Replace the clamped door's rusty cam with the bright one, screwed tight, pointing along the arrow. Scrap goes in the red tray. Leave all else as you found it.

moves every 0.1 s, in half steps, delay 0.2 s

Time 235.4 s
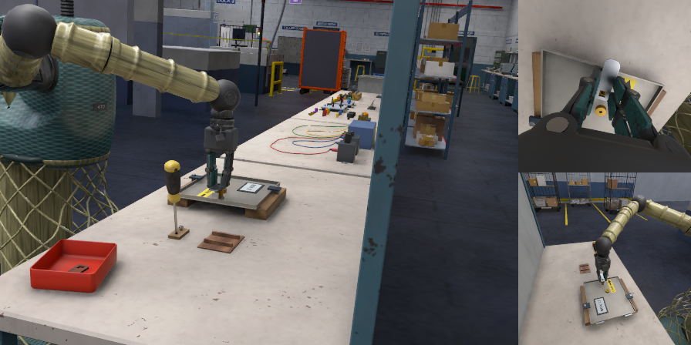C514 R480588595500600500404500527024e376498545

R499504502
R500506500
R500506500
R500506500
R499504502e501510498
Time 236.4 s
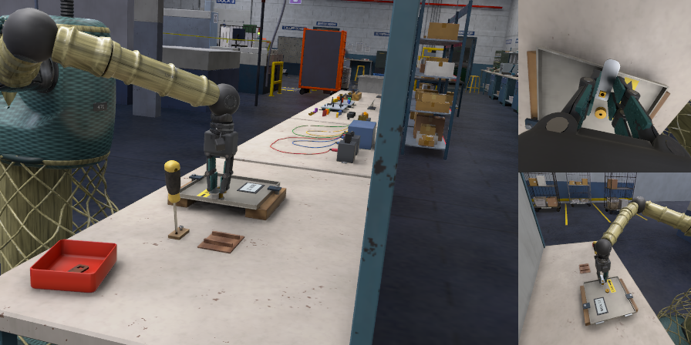C514 R480590596500600500404500527024e376500544

hold
hold
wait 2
R500500500500500500519
hold
hold
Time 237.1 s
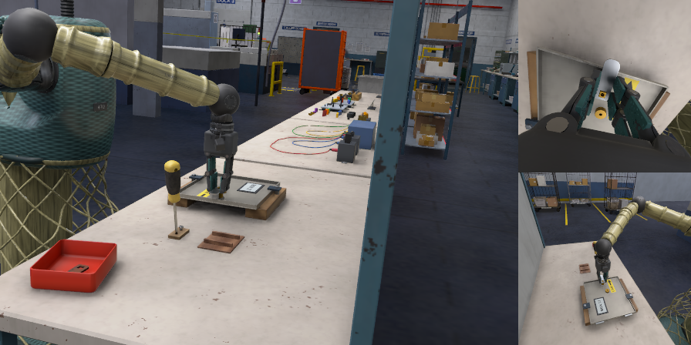C514 R480590596500600500404500527027e376499544

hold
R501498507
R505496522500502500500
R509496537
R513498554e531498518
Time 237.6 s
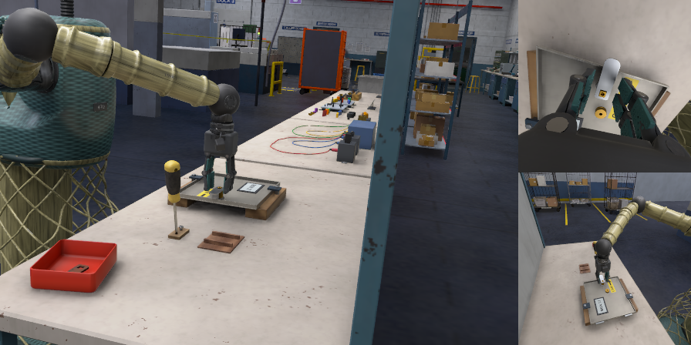C514 R481590597500600500404500528043e377499545

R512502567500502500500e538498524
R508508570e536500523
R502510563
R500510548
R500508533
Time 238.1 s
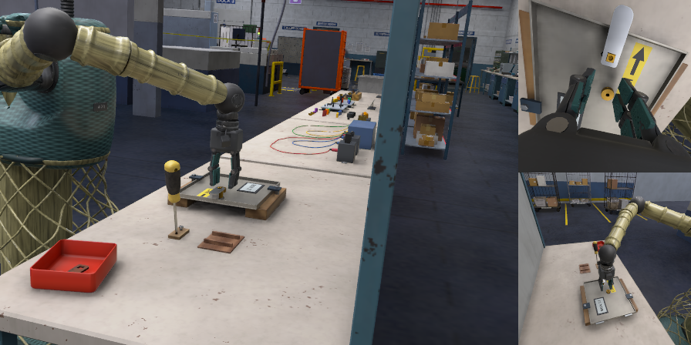C514 R483591614500600500404500529043e386498551

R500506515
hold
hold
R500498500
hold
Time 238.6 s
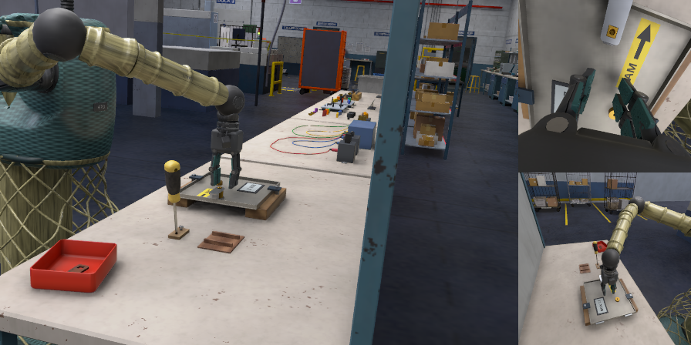C514 R483592618500600500404500529043e389498552

hold
R496498524
R488494550e518496515
R485496572e524494520
R484498578e530494525
R486502570e529494524
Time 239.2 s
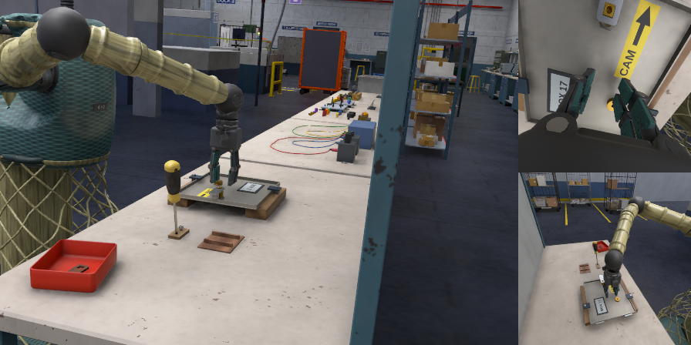C514 R481591627500600500404500529043e392497555

R488504550e520498518
R493504525
hold
hold
hold
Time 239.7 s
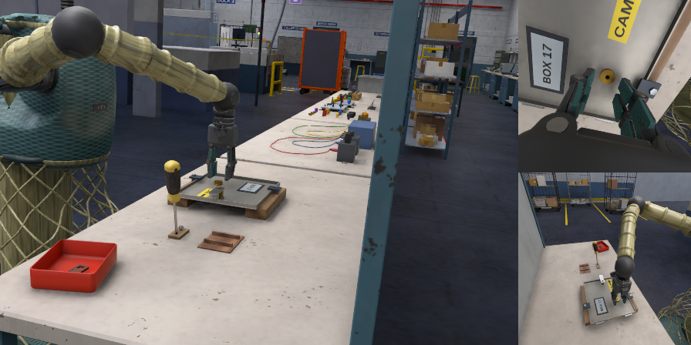C514 R479592638500600500404500529043e397496559

hold
R500508500500500500497
R500516500500500500496
R498518499
R498514499
R498508499
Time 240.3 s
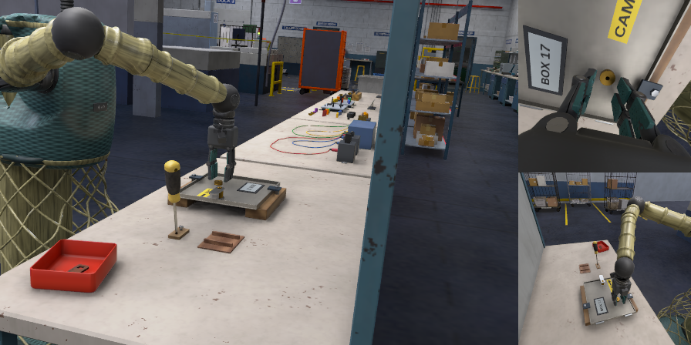C514 R479594638500600500404500529039e397497559

hold
hold
R501498503500500500462
hold
R500500500
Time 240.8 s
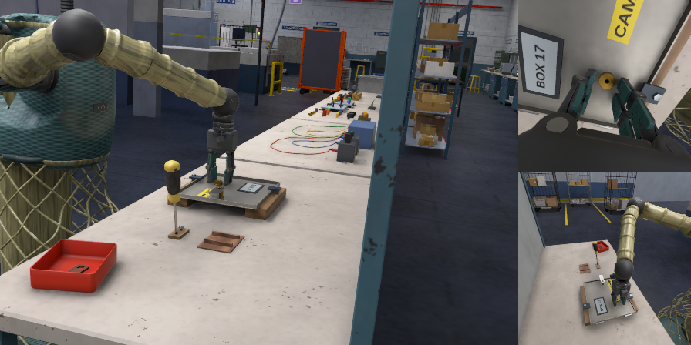C514 R479596638500600500404500529039e397498559

hold
hold
hold
R500488496
R501474487e488492492
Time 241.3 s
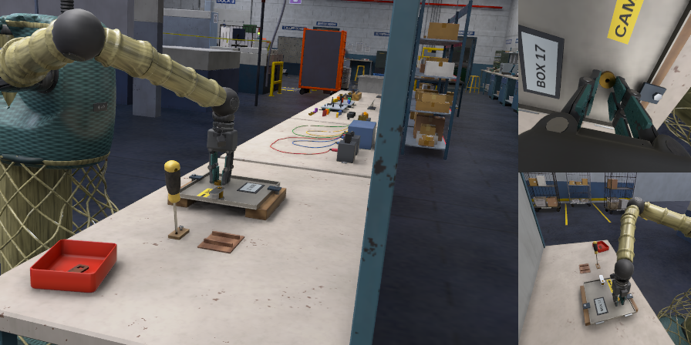C514 R479596638500600500404500529025e397497559

R503472469e479494484
R506476448e471496478
R508476429e462496472
R509474416e457496469
R508476414e460496473
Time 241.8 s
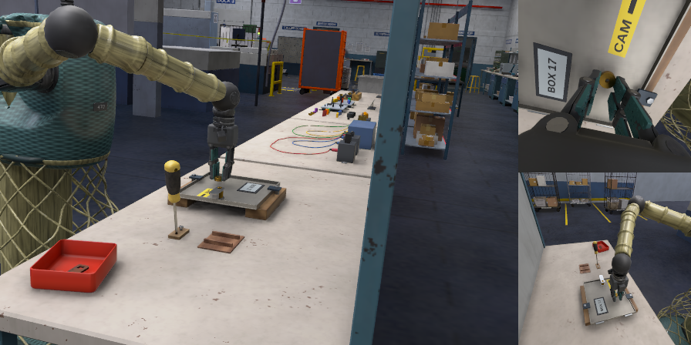C514 R479590629500600500404500529025e390496554

R508482420e463502475
R509488427
R508498440
R505502456
R502504472
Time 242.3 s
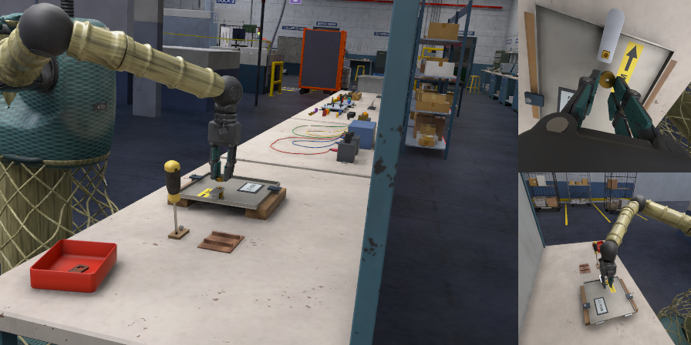C514 R482585607500600501404500529025e381496548

R501502487
hold
R500500500
hold
hold
